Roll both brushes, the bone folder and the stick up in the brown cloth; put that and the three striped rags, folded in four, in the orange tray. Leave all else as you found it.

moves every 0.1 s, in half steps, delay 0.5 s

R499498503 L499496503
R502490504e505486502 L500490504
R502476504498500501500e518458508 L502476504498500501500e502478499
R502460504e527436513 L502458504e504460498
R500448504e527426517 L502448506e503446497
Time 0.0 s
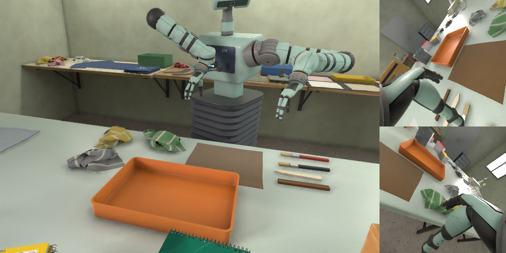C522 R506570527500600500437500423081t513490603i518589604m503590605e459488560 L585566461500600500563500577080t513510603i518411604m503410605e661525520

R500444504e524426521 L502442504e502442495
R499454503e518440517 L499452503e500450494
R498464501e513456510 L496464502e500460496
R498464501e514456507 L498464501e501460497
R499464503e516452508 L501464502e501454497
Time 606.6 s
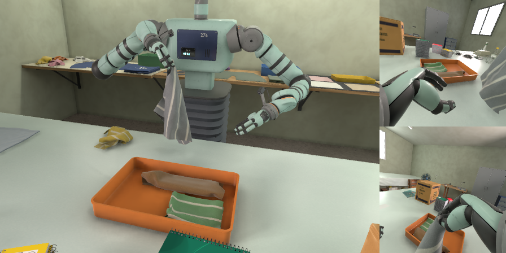C522 R483527464558575469489470405000t509540602i517538603m501544604e403542526 L544580456421557521525500597034t512484604i518437605m503437605e626552530

R500494500502498504500
R502492499501494508500
R502492499503492512500
R503490497504490516500
R503488497503488518500
R503488497504488520500
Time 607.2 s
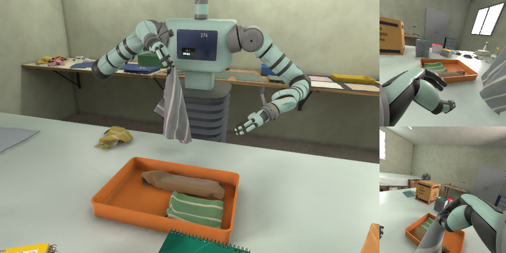C522 R483527464558576470490470405000t509540602i517538603m501544604e403542526 L544580456421557521525500597034t512484604i518437605m503437605e626552530

R505488496505486522500
R507486495503486523500
R504486494503486523500e511466474
R506488493504484524500
R506488493502484525500
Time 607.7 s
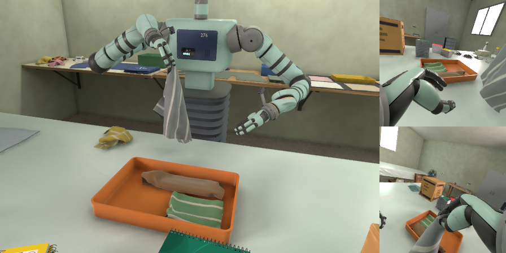C522 R483526463549584477503472404000t509540601i517538603m501544604e402535521 L544580456421557521525500597034t512484604i518437605m503437605e626552530

R507488495501486523500
R507490495501486523500m503488494
R507490495499486524500
R507492495498488522500
R505492496498490520500 L498498501
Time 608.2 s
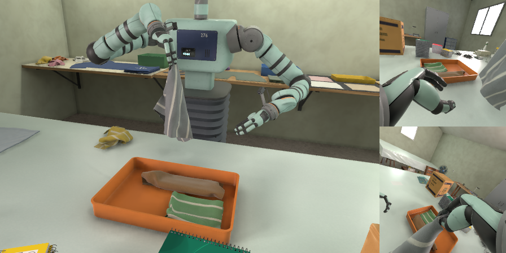C522 R485523461531594486522478405000t509540601i517538603m501545604e404524514 L544580456421557521525500597034t512484604i518437605m503437605e626552530

R505494496495490519500
R505496496494490518500
R506498498492490518500
R506498498491488519500
R507496497491488519500
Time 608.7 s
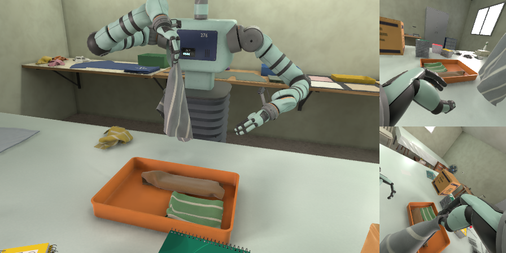C522 R486522459514598488537484408000t510541601i518537603m508546605e408514508 L544580456421557521525500597034t512484604i518437605m503437605e626552530

R507498497489488520500
R507498497488486522500
R507498495486486523500
R507498495486486523500 L499496503
R507500497486484523500
